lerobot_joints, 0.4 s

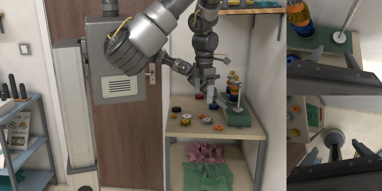R joints 134 0 -134 130 -32 12 -152, 377 -89 298, 0 0 -100, 0 -100 0, 110. L joints 56 45 -84 92 -18 -29 -98, 650 235 98, 68 -30 -67, -41 -91 0, 69. Torso joints 884. Base. Camera -36 -998 670, 18 92 -35, 98 -20 -4
{"right_j1.pos": 134.0, "right_j2.pos": 0.4, "right_j3.pos": -133.7, "right_j4.pos": 130.1, "right_j5.pos": -32.3, "right_j6.pos": 12.4, "right_j7.pos": -151.8, "right_grip.pos": 100, "left_j1.pos": 55.9, "left_j2.pos": 44.6, "left_j3.pos": -83.8, "left_j4.pos": 92.2, "left_j5.pos": -17.8, "left_j6.pos": -29.1, "left_j7.pos": -97.7, "left_grip.pos": 63, "t1.pos": 884.1, "forward.pos": 0.0, "left.pos": 0.0, "turn_left.pos": 0.0}

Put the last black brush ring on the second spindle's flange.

{"right_j1.pos": 134.1, "right_j2.pos": 0.3, "right_j3.pos": -133.6, "right_j4.pos": 130.2, "right_j5.pos": -32.3, "right_j6.pos": 12.3, "right_j7.pos": -151.7, "right_grip.pos": 100, "left_j1.pos": 48.9, "left_j2.pos": 59.1, "left_j3.pos": -84.1, "left_j4.pos": 107.8, "left_j5.pos": -9.9, "left_j6.pos": -34.1, "left_j7.pos": -98.9, "left_grip.pos": 63, "t1.pos": 884.1, "forward.pos": 0.0, "left.pos": 0.0, "turn_left.pos": 0.0}
